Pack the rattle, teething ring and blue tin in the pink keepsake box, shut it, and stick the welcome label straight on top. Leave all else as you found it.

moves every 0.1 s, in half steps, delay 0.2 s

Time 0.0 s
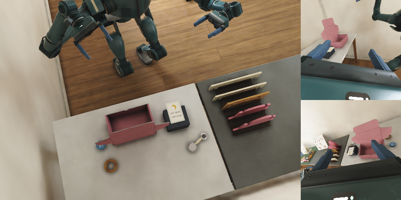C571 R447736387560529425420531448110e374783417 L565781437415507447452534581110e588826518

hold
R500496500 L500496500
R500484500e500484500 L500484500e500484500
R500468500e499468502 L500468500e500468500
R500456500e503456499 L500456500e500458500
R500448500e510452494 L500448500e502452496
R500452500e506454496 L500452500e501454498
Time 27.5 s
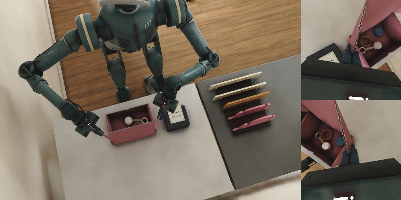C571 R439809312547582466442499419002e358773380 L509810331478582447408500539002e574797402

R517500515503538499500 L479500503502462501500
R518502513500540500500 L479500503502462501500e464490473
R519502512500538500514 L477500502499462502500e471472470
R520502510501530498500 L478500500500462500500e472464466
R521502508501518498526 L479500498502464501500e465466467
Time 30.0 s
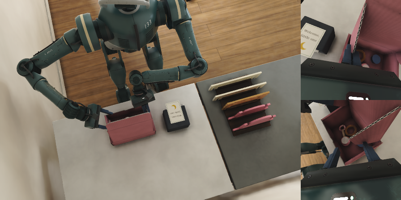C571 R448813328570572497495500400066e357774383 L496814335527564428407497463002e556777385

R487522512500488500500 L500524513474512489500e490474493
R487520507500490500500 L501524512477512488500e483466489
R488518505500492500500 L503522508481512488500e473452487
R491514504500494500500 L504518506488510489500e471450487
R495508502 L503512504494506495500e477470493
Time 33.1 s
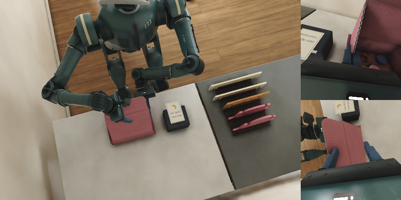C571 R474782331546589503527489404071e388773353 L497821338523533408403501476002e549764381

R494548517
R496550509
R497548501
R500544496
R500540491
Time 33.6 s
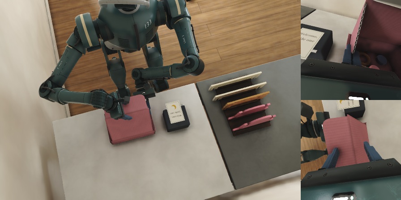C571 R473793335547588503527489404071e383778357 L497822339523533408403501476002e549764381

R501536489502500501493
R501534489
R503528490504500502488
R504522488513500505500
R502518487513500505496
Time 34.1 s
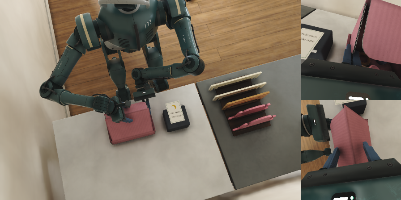C571 R473801333546589504527491404060e384781357 L497821338523534409403501476002e549764382

R501512489500500500500
R502514492492500498495 L500502500503500499514
R501510494488500496500
R500508496492500498500
R500506496
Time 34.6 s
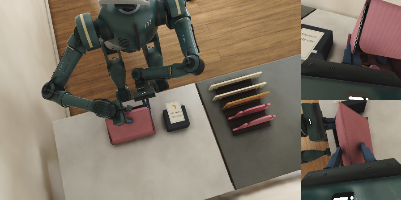C571 R474803331546589506527493404052e385781357 L497821338524534409403502476011e549764381

hold
hold
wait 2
L497500510
L495496524e484488496
L490494542e468474493
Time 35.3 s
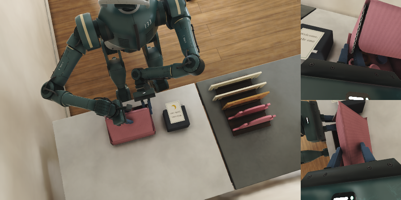C571 R474804331546589504527490404052e384782357 L497821339524535409403502475016e549764381

R499506497496500500497 L495492551502500501500e467462495
R497512501486500497500 L522492545511502505500e501440503
R496520509479500494500 L551496532524502510524e553434515
R495522513477500493500 L546496519526504520500e580450524
R495522513476500495500 L525500513521508529500e584472529
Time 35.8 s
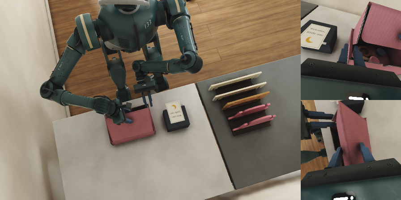C571 R474805332548587496526481405049e381782360 L501820350521543412403500477016e549752382

R495522513476500495500 L512502508518510531500
R495524513479500494500 L510502507517508533500
R494524513479498494500 L512502508517508533500
R495524511479498494500 L512500508518508531500
R496524509478500495500 L512500508518508531500e575492551
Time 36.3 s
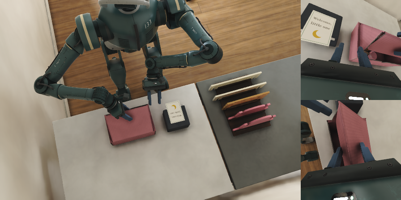C571 R473811335554581477525459412050e373784367 L506820353500561421405476482040e571748391

R497524510479500494500 L511500510520506532500
R497524510479500494500 L512500513520506532500
R497522510482500495507 L512498513520506532500e569522564
R497514510497500501500 L514498512520504532500e563524565
R497508510515500505514 L516500513520504530500e552518562
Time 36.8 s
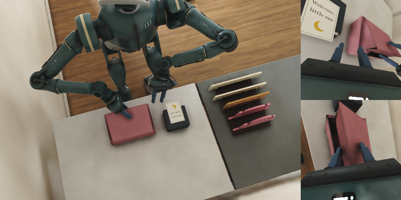C571 R472817338558572462522441422052e367786374 L509820356476570433414452481040e589749406

R496504509529500508500 L514498512520502530500e543510557
R495504511535500511506 L513498513520502532500e534502553
R495508513535500511500 L515498514520500532500e530496551
R495512513533500510500 L517496515520498532500e522486545
R495522513528500507500 L519498516520496532500e520488544
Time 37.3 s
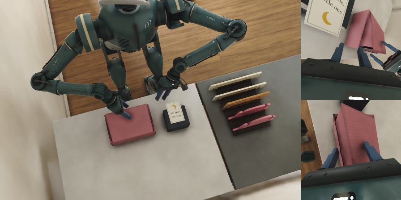C571 R471818341553582479525462411072e370785370 L513819360454571446431433471040e600751421

R495530513521500506500 L521496517517496533500e515492541
R497530510515500505500 L521498515515494532500e517500542
R499526506510500503500 L521500515514492530500e516504539
R500524504 L521504515512488529500e520524546
R499520502 L524506514509484531500e524560564
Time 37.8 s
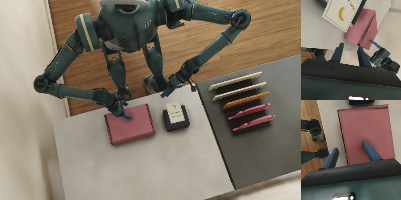C571 R470824343549587494526479406072e372787369 L518819364437562454455422457040e604750433

R500516500 L526512515508482533500
R500516500 L527516513504482531500
R500518500 L521518506500482527500
L518520500496484521500
L513520496495486518500
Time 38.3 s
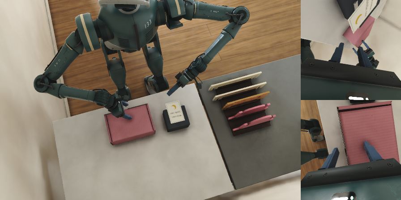C571 R470826343550586493526477406072e372788369 L525822367430545445486415448040e609768450

L512518490495486518500
L508516484493486519500e487560529
L507514481491486518500
L506510483493488514500
L505506489
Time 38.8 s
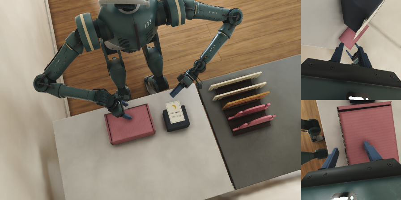C571 R470826343550586492526476406072e371787370 L528826365431530434507412453040e606784459

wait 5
L499502497
hold
hold
R499482497 L511502483500500500496
R496450491507502504460 L519500467500500500488
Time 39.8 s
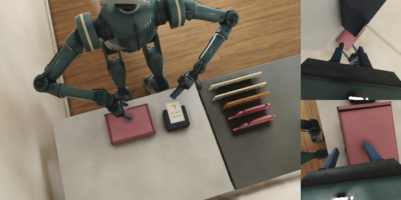C571 R470826343550586492526476406072e371788370 L528827364432527432511412455040e605787460

R489436463510510503460 L516496463
R479450440513518502460 L510496471500500500490
R470466418515522501460 L505496480
R467474405517524502460 L504494488500500500481
R464476402517526502460
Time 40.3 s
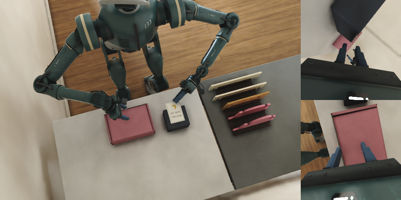C571 R467815335548588495518485403046e374783366 L531826356432527432511412455018e605788455

R468478408514526503467
R480488443508516502500
R492496480
R498500499500502500500 L499504502502500501500
hold
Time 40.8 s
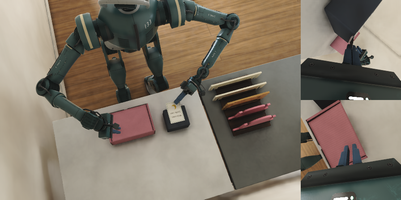C571 R460810314546589498500498400001e378781361 L532825355432526431511411455000e605787455

hold
hold
hold
L499488502
L499470502
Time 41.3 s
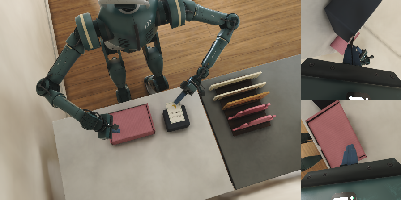C571 R460809314546589497499497400000e378781361 L532825355432526431511411455000e605787455

R500500500 L500448500
L499436497
L489432490
L471434486
L443456480
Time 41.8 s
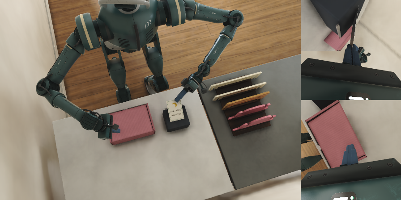C571 R460810314546589497499497400000e378781361 L531812354432527431511412455000e608777453

L417480474
L403496471
L400500472500498500500
L400502472
L400500472
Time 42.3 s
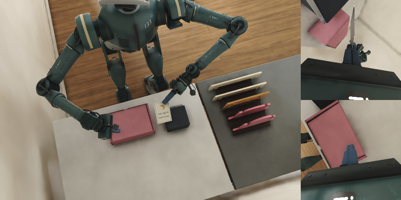C571 R460810314546589497499497400000e378781361 L510806347432526431512412455000e603766428

L402500473
L402502473500498500500
L400504472
R504502500 L405510475
R522510505 L429526485
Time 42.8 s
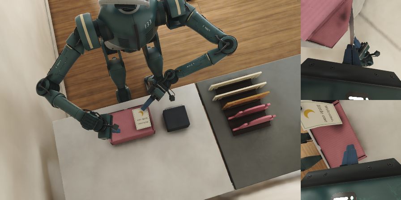C571 R460810314546589497499497400000e378781361 L483806339433526430512411455000e586764402

R545520509 L457540496e463530472
R558524514e529510483 L479546505e479536489
R558524514 L491546513
R556522513 L497540514
R555524512 L499536511
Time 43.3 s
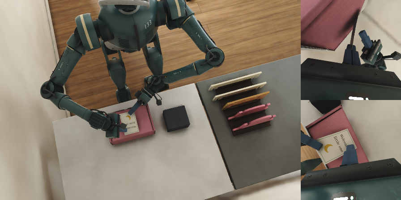C571 R471814317546589497499497400000e384784358 L472816339433526430512411455000e576773395

R535514506 L500520504
L501508503
hold
hold
hold
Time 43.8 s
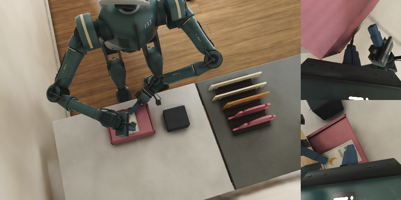C571 R478817318546589497499497400000e389786356 L472821340433526430512411455000e576778396

hold
L500498500
L501498503
hold
hold
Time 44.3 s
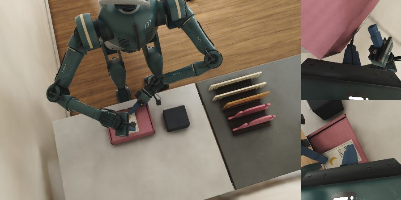C571 R478817318546589497499497400000e389786356 L472821340433526430512411455000e576777396

hold
R495518506
R489532512500498500500
R491534509
R498524504
R502514501
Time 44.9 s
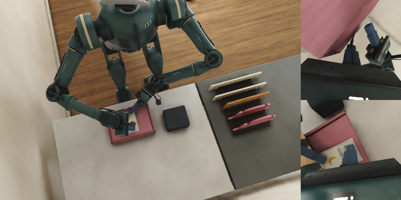C571 R477821320546589498500497400000e387788358 L472821341433526430512411455000e576777396

L500500500500500500516
hold
L499496502
L501492516
L503488530
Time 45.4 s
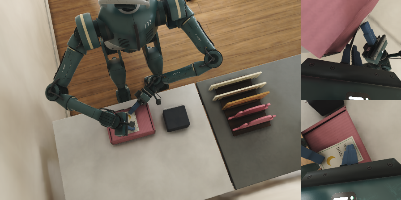C571 R476823320546589497500497400000e387788358 L472820341433526430512411455015e576777396

L509486540
R501508503 L520482539
R499498506 L546480539e543474531
R497488514 L567478536e564468550
R492488534 L576476536
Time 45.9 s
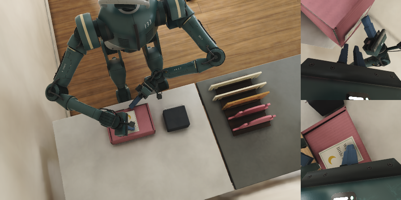C571 R476823320546589497500497400000e387788358 L475817350433526430512411455016e583774400

R488496550 L571478533
R488510541 L544486520
R495518520 L515496505
R499518506
R499508502
